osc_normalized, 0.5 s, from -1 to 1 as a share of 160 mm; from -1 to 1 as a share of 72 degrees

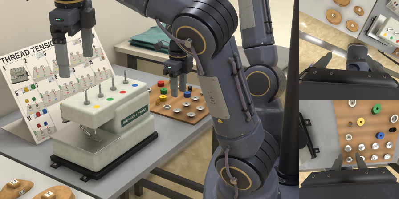R 352 -389 93, 1 0 -100, -34 -94 0, 40. L 425 222 430, 0 0 -100, 0 -100 0, 110. Base. Camera -12 1118 808, 27 -86 -43, -96 -28 -3

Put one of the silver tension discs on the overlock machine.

[0.015, 0.018, -0.266, 0.000, 0.000, 0.000, 0.27, 0.000, 0.000, 0.000, 0.000, 0.000, 0.000, -1.00, 0.000, 0.000, 0.000]
